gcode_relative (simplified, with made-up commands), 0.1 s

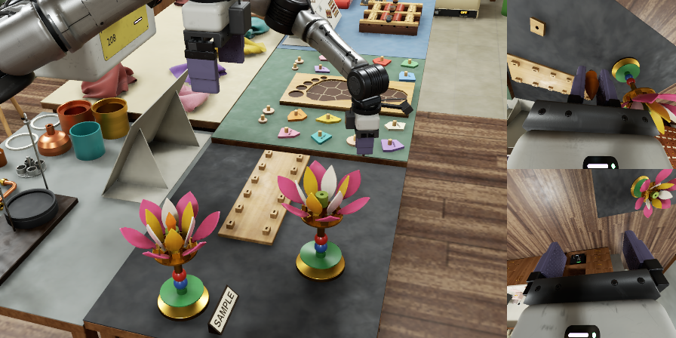R 469 -388 650, 0 0 -100, 0 100 0, 94. L 619 136 230, 1 0 -100, 26 -97 1, 21. Base. Camera 761 -1086 975, -28 78 -55, 95 31 -5

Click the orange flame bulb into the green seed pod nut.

T2 G91 G1 X-3.1 Y-24.3 Z12.1 A0.0 B0.0 C0.0 S12.6
